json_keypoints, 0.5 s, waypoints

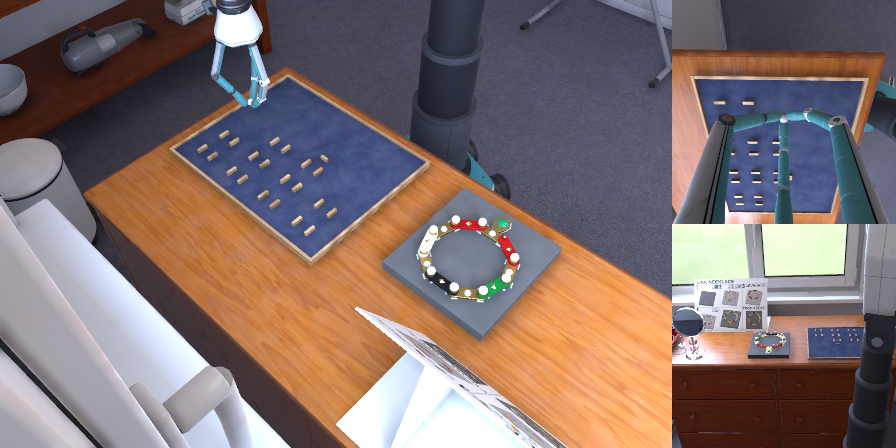R 59 -513 65, 1 0 -100, 14 99 0, 9, tips 0 -11 199, 9 6 200, -9 5 199. Base. Camera 998 -736 837, -58 24 -78, 42 91 -3
{"arm": {"points": [57.9, -512.6, 185.5, 56.5, -527.2, 65.5, 60.6, -498.8, 65.5], "thumb": [0.0, -10.8, 199.2], "index": [9.3, 5.8, 199.5], "middle": [-9.2, 4.8, 199.2]}, "base": [0.0, 0.0, 0.000]}

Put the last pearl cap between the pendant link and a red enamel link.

{"arm": {"points": [254.0, -437.8, 194.6, 253.1, -447.0, 74.5, 256.0, -427.2, 74.7], "thumb": [0.0, -3.2, 196.8], "index": [-0.8, -1.2, 195.5], "middle": [0.3, -0.4, 196.1]}, "base": [0.1, 0.0, 0.000]}
